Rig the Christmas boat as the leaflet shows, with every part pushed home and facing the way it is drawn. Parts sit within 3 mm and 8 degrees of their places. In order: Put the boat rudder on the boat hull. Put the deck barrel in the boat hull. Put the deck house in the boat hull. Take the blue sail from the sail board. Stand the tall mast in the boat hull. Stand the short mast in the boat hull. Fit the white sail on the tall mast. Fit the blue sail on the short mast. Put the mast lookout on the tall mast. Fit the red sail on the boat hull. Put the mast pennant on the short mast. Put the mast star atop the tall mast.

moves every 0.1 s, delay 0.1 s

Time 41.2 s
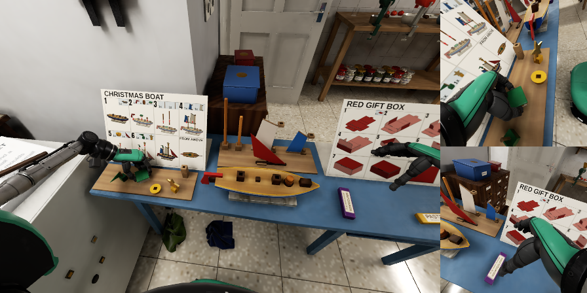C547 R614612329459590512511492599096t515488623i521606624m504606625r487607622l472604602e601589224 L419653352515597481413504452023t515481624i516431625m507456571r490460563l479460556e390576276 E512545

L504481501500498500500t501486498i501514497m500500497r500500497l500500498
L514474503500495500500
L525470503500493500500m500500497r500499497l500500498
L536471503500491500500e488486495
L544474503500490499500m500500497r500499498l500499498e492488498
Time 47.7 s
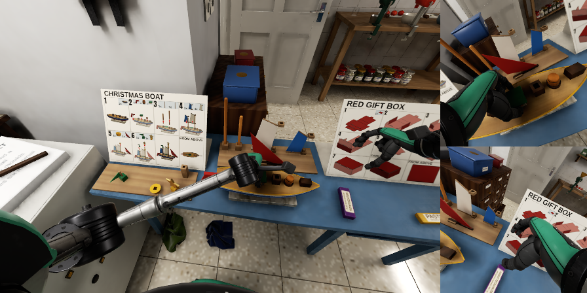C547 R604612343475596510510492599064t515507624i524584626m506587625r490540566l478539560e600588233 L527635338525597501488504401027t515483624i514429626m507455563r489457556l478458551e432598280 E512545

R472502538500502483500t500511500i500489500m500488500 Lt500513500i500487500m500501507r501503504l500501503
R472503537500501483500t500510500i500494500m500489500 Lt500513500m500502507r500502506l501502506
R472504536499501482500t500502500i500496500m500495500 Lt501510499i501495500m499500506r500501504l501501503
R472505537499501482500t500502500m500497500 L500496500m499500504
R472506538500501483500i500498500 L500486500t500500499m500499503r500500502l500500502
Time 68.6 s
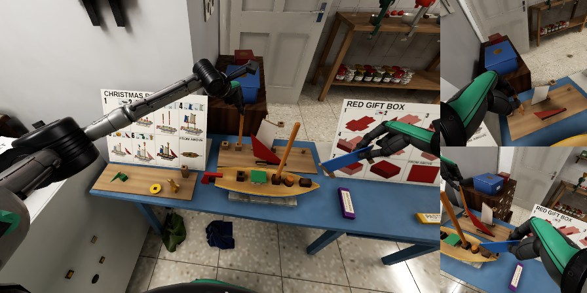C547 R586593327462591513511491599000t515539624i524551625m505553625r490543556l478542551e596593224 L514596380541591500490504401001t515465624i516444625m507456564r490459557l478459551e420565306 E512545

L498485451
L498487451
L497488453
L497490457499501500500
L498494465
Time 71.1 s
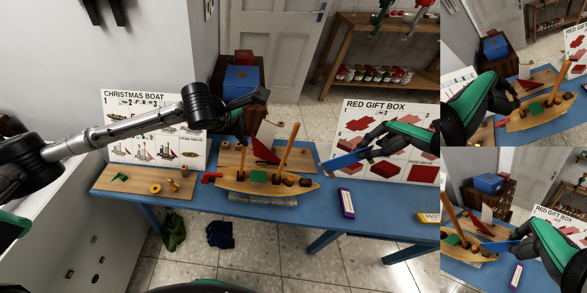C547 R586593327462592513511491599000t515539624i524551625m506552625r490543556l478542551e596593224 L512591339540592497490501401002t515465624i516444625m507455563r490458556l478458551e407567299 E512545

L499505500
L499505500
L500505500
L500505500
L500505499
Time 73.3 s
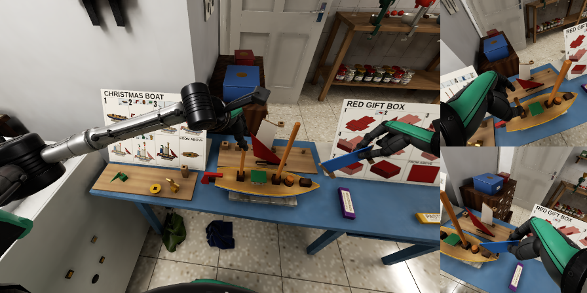C547 R586593327462592513511491599000t515539624i524551625m506552625r490543556l478542551e596593224 L512590339540591497490502401026t515481625i515425626m507457571r491460562l478461556e407567299 E512545

Lr500500502
Lr500500502l500500501
Lr500500502
hold
Lt500503501i501496501m499500505
Lt500512501i503486501m499498520
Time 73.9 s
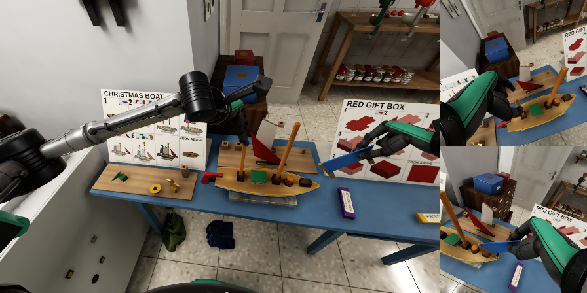C547 R586593327462592513511491599000t515539624i524551625m506552625r490543556l478542551e596593224 L512587339540592497490501401027t515482625i515424626m507457574r491460566l479461559e408566300 E512545

Lt500522500i505480500m498478541
Lt500524498i506477498m500445544
Lt500518497i506484498m501447527
Li504492498m502465508
Lt500504499i502498499m501483499
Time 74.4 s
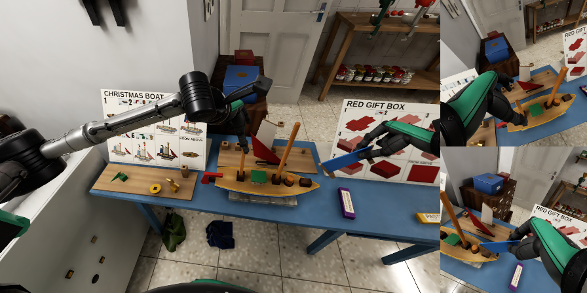C547 R586593327462591513511491599000t515539624i524551625m506552625r490543556l478542551e596593224 L512587339540592497490501401082t515506624i521399626m505420624r491460566l479461559e408566300 E512545

hold
hold
L505498509t500492502i500501500m500504500e505496505
L511497519500499499500t500486502i500506500m500510501
L516501529501500497500t500485501i500508499m500513500
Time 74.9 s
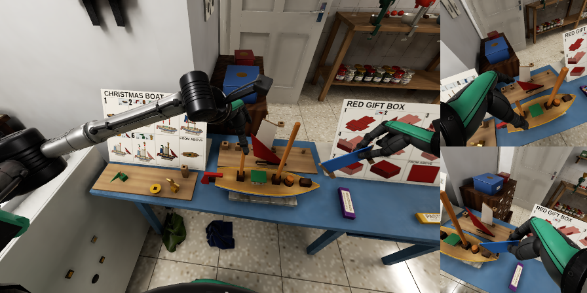C547 R586593327462592513511491599000t515539624i524551625m506552625r490543556l478542551e596593224 L513586340540592497490501401097t515511623i523400626m506395625r491460566l479461559e409565301 E512545

L519508536502500496500t500489500m500512500
L521513539502500496500t500491499i500508499m500512500
L522515539502500496500t500489500i500511500m500512500
L522516540503500495500t500488500i500513500m500512500e524504506
L521518540503500494500t500489500i500512500m500512500e524504505
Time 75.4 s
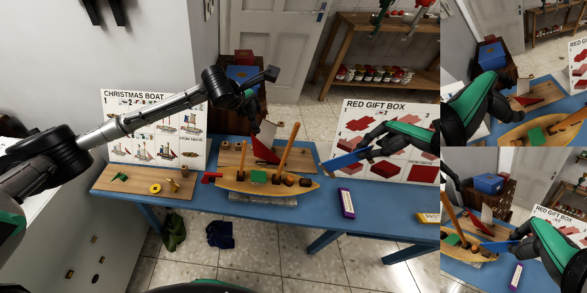C547 R586593327462592513511491599000t515539624i524551625m506552625r490543556l478542551e596593224 L523591359546589499490504401061t515490624i523414625m506415625r491460566l479461559e420568304 E512545

L521519539503499494500t500491500i500511500m500507500e527505504
L521521538503499495500t500498500i500502500m500502500
L519521535503500496500t500501500i500501500m500502500
L516521531502500497500t500501500i500501500m500501500
L512518522502499497500t500495499i500504499m500503499
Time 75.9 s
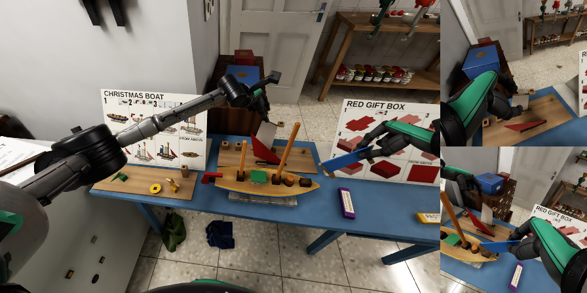C547 R586593327462592513511491599000t515539624i524551625m506552625r490543556l478542551e596593224 L535601380554584502490508401040t515480625i523426625m506426625r491460566l479461559e436569307 E512545

L508514514t500498500i500502500m500502500
L503509507t500497500
L501504503t500493499i500503500m500503500r499500498l500500498
Lt500498500i500501500m500501500r499500500l501500500
Rt504518493i497489495m499491495 L500501500t500502500r500500501l500500501
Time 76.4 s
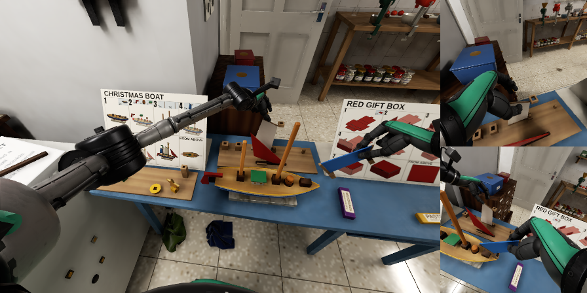C547 R586593327462592513511491599000t515539624i524551625m506552625r490543556l478542551e596593224 L539607388556583503490510401032t515476624i523429625m506429625r490460565l479461559e444570307 E512545

Lm500499500
L500500500
L500501500t500498500i500502500m500503500
L500508500t500495500i500504500m500505500
L500516500500500499500i500504500
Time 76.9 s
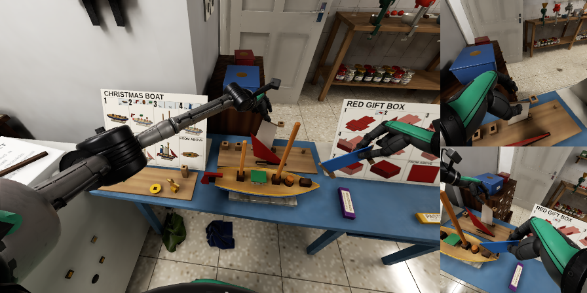C547 R586593327462591513511491599000t515539624i524551625m506552625r490543556l478542551e596593224 L539608388556583504491511401032t515477624i523430625m506430625r490460566l479461560e444570307 E512545

L500518500t500496500i500504500m500505500
L499516501t500497500i500504500m500505500
L500513500t500497500i500504500m500505500
L500510500t500496500i500505500m500505500
L500505500i500505500m500505500
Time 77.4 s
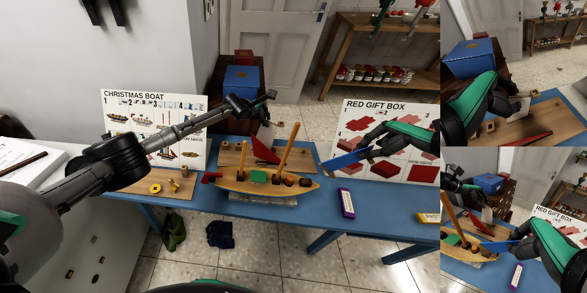C547 R586593327462592513511491599000t515539624i524551625m506552625r490543556l478542551e596593224 L539616388556582503491510401018t515470624i523437625m506438625r490460566l479461560e446573305 E512545

Lt500496500i500505500m500505500
Lt500496500i500505500m500505500
Lt500496500i500505500m500505500
Lt500496500i500505500m500505500
Lt500496500i500505500
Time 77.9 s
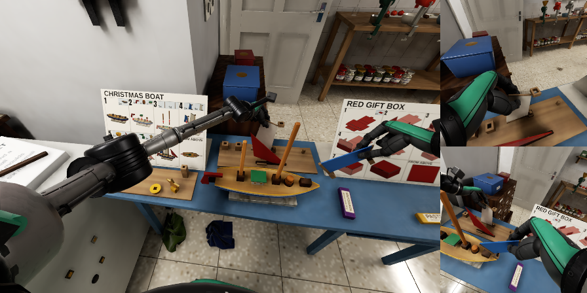C547 R586593327462591513511491599000t515539624i524551625m506552625r490543556l478542551e596593224 L539618388556582504491511401005t515465624i523445626m506446625r490460566l479461560e447573305 E512545

Lt500498500m500501500
Lt500493498i499503498m500503498r500500499l500500499
Lt501486495i498506497m499507496r500500497l501500497
Lt502480492i498508496m499509495
L500499500r500500497l501499497
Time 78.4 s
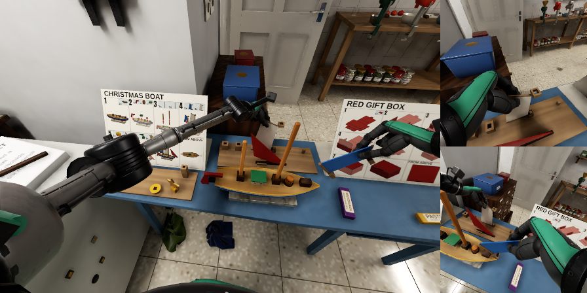C547 R586593327462591513511491599000t515539624i524551625m506552625r490543556l478542551e596593224 L539618388556582504491511401000t515462624i523448625m506449625r490460565l479461559e447573305 E512545

L500493500i498510496m500510495r500500497l501500497
L500485500r500500497l500500498
L499477499m499510495r500500497l500500498e493491506
L499470497
L498461493r500499497l500499498
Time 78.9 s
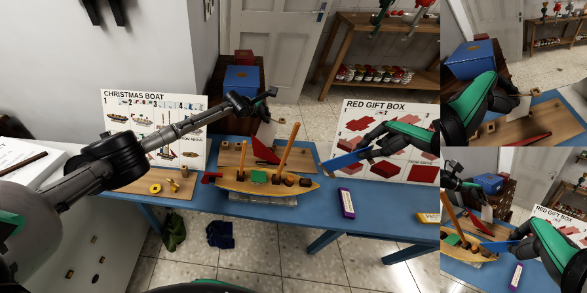C547 R586593327462591513511491599000t515539624i524551625m506552625r490543556l478542551e596593224 L539612388557582504491511401000t516462624i524448625m508449625r491460560l479461554e445571306 E512545

L497454488
L496451482500501500500
L495451478r499499499l500499499e481486505
L494452476
L494452475499501500500
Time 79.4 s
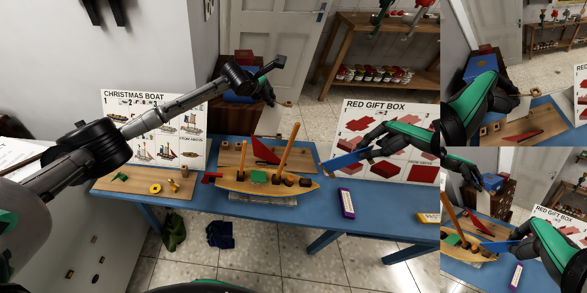C547 R586593327462591513511491599000t515539624i524551625m506552625r490543556l478542551e596593224 L537588381557582504491511401000t516462624i524448625m507449625r490459557l479459552e436566309 E512545

L495454473r500499499l500499499
L494454472
L494455471e490483505
L493454471
L493456470
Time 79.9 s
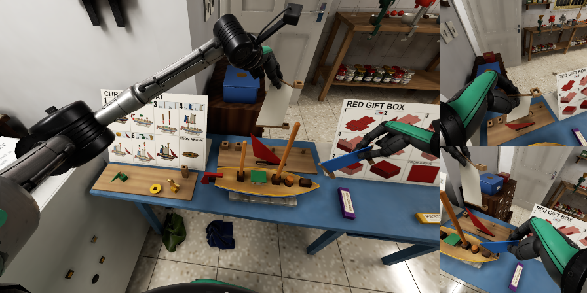C547 R586593327462591513511491599000t515539624i524551625m506552625r490543556l478542551e596593224 L534563366557582504490511401000t516462624i524448625m507449625r490458556l478458551e429558311 E512545

L493456469499502500500
L493457467
L493458467
L493463468
Rt503518493i496488494m500491495 L493469469e499482502
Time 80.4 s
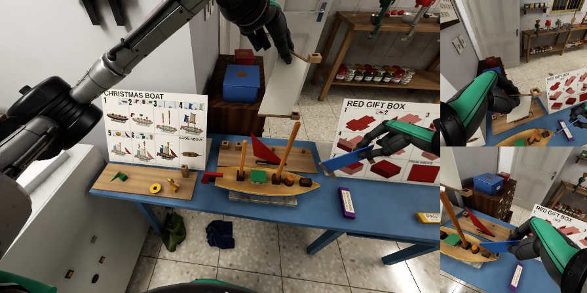C547 R586593327462591513511491599000t515539624i524551625m506552625r490543556l478542551e596593224 L530539349557582503489511401000t516462624i524448625m507449625r490458556l478458551e428549313 E512545

L495482474
L496494481
Ri498489495m499492495 L497500489
hold
L500500499
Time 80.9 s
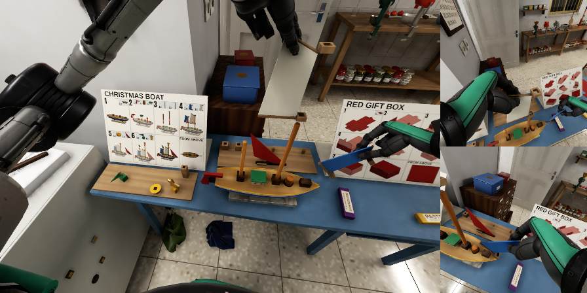C547 R586593328462591513511491599000t515539624i522551625m506552625r490543556l478542551e596593224 L527532337557582502489510401000t516462624i524448625m507449625r490458556l478458551e427545313 E512545

hold
hold
hold
L500500500
L501502500500500501500t502481492i497508496r500499500
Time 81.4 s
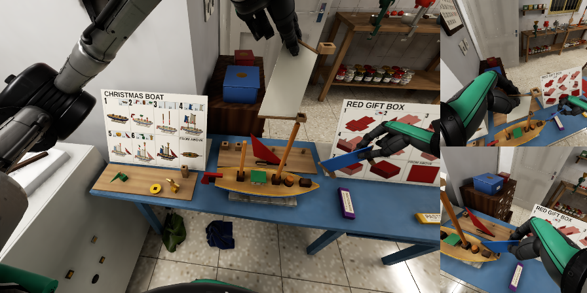C547 R586593327462591513511491599000t515539624i522551625m506552624r490543556l478542551e596593224 L527532337557582502489510401000t516462624i524448625m507449625r490458556l478458551e427545313 E512545

L502505500
L502505500500499501500
L501505500
L500505500
L499506500
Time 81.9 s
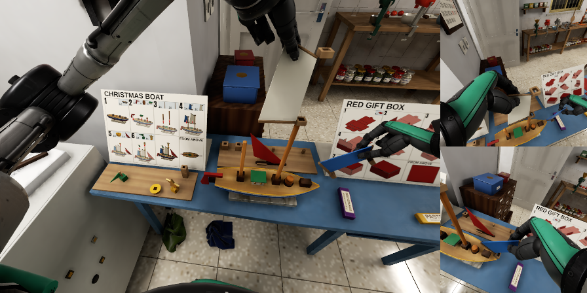C547 R586593327462591513511491599000t515539624i522551625m506552624r490543556l478542551e596593224 L528535337555583503489510401000t516461624i523447625m507449625r490457556l478458551e427546313 E512545

L499505500
Rt502518493m499493496 L500504500
L501499500
hold
hold
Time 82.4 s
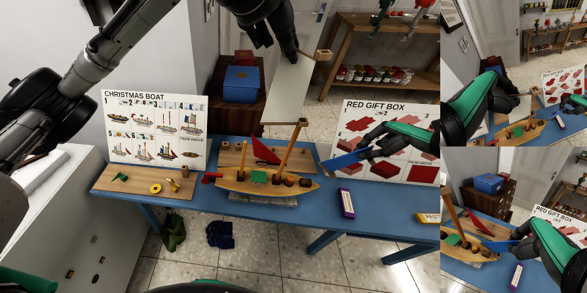C547 R586593328462592513511491599000t514539624i522551625m505552624r490543556l478542551e596593224 L527536337555583502489510401000t516461624i523447625m507449625r490457556l478458551e427547313 E512545

L500500500
hold
Li499509497m498511494
hold
L502498500502502502500
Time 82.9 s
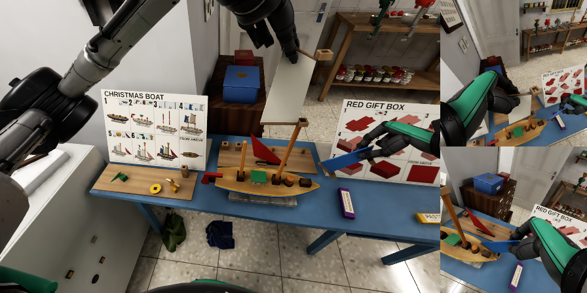C547 R586593327462592513511491599000t514539624i522551625m505552624r490543556l478542551e596593224 L527536337555583502489510401000t517461624i524448625m508449625r490457556l478458551e427547313 E512545

L502496499503503503500
L502497498503503503500
L502500498502502502500
L501502499
L500503500501500500500
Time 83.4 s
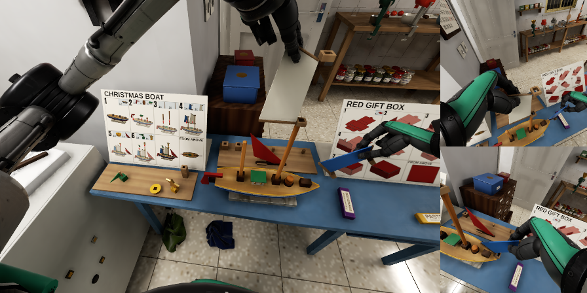C547 R586593327462591513511491599000t514539624i522551625m505552624r490543556l478542551e596593224 L528535337552585504485513402000t517461624i524448625m509449625r490457556l478458551e428545313 E512545

L499504500
L500500500
Rt502518493i499489496m500492496
hold
hold
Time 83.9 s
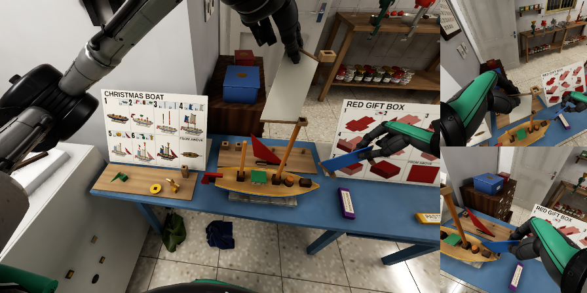C547 R586593327462592513511491599000t514539624i523551626m506552625r490543556l478542551e596593224 L528535337552585504485514402000t517461624i524448625m509449625r490457556l478458551e428546313 E512545

hold
hold
L500500500t501482493i498508497m496512493
L500498501499500501500
L499497501499500502500
hold
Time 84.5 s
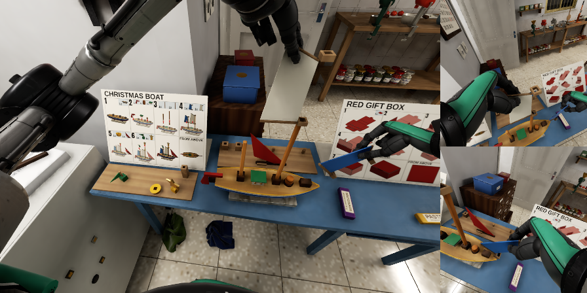C547 R586593327462592513511491599000t515539624i523551626m506552625r490543556l478542551e596593224 L528535337552585504485514402000t517461624i524448625m509450625r490457556l478458551e428545313 E512545

L500502500
L500505500
L499506500
L500499500
hold
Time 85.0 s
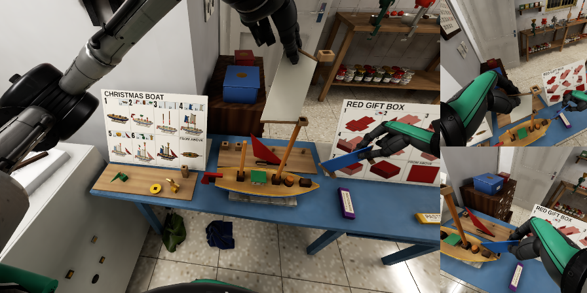C547 R586593328462592513511491599000t515539624i523551626m506552625r490543556l478542551e596593224 L528536337551586504485513402000t517461624i524448625m508450625r490457556l478458551e428546313 E512545

hold
hold
hold
hold
L500498500
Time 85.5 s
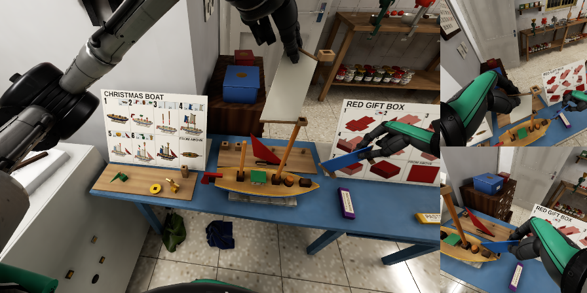C547 R586593327462591513511491599000t515539624i523551626m506552625r490543556l478542551e596593224 L528535337551586504485513402000t517461624i524448626m508450625r490457556l478458551e428545313 E512545

L501496501500500501500
L501495502500500502500
L502497503500500503500
hold
hold
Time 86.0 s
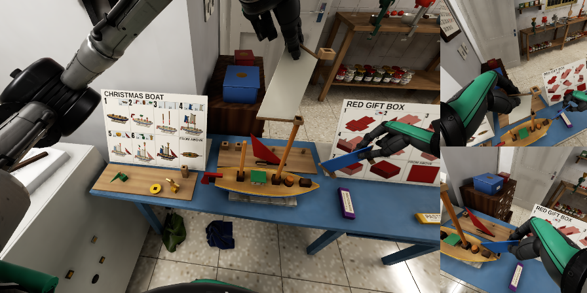C547 R586593327462591513511491599000t515539624i523551626m506552625r490543556l478542551e596593224 L528534338549587504485513402000t517461624i524448626m508450625r490457556l478458551e430543314 E512545

L499499500
hold
L500499500i498507497
hold
hold
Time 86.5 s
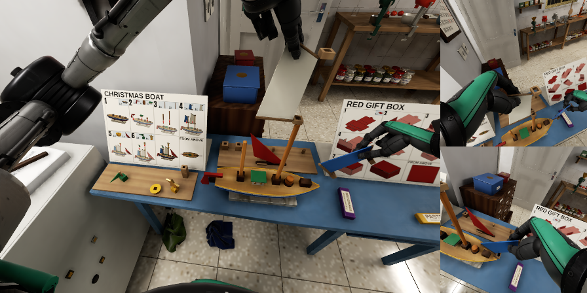C547 R586593327462592513511491599000t515539624i523551626m506552625r490543556l478542551e596593224 L528534338548588504484512402000t517461624i524448626m508450625r490457556l478458551e430543314 E512545

hold
L500499500
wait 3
L499500499500500498500
Rm500493497 L498501498501501497500
L496501497501501497500
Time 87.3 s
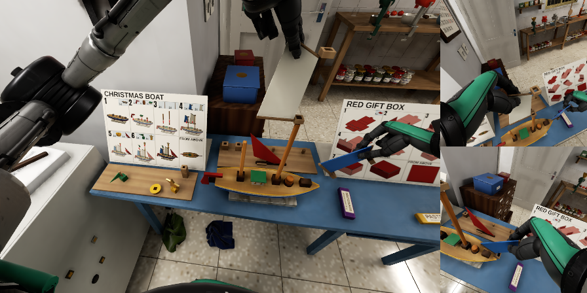C547 R586593327462591513511491599000t515539624i523551626m506552625r490543556l478542551e596593224 L528534338549587504485513402000t517461624i524448625m508450625r490457556l478458551e430543314 E512545

L496501497500501497500
hold
hold
L500500500
hold
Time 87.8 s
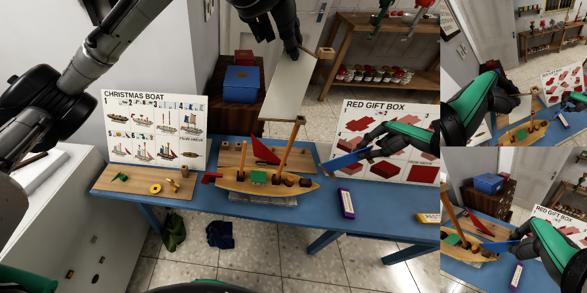C547 R586593327462592513511491599000t515539624i523551626m507553625r490543556l478542551e596593224 L528534337552585503484514402000t517461624i524448625m508450625r490457556l478458551e427546313 E512545

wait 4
L499500500
hold
hold
Rt503518493m498492496
hold
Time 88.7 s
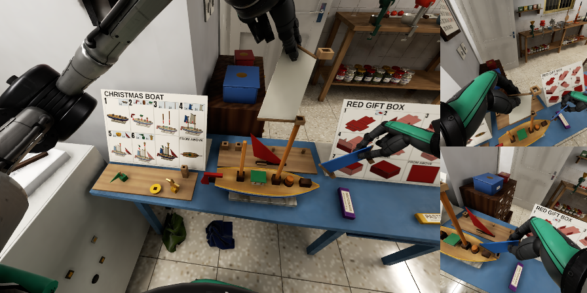C547 R586593327462591513511491599000t515539624i523551626m507553625r490543556l478542551e596593224 L527534337552585503484514402000t517461624i524448625m508450625r490457556l478458551e427546313 E512545

L500501500
L500502500
L500503499500499500500
L500504499
L500504500
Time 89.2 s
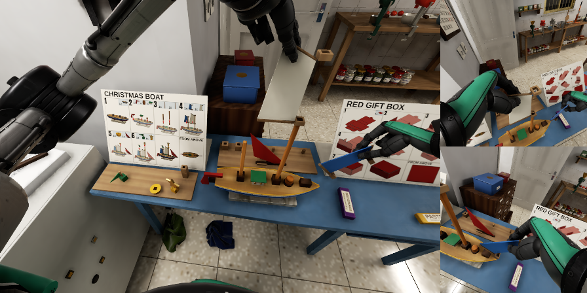C547 R586593327462591513511491599000t515539624i523551626m505553625r490543556l478542551e596593224 L527535337552585504484514402000t517461624i524448625m508450625r490457556l478458551e427546313 E512545

L500503500
L500502500
hold
hold
hold
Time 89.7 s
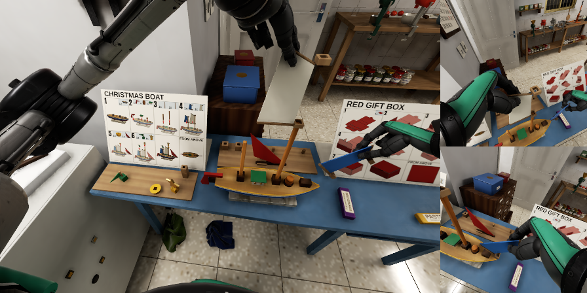C547 R586593327462591513511491599000t515539624i523551626m505553625r490543556l478542551e596593224 L527537337552585504484514402000t517461624i524448625m508450625r490457556l478458551e426547313 E512545

L500510500
L500521500
L500532499
L500538500
L500542500e487520491
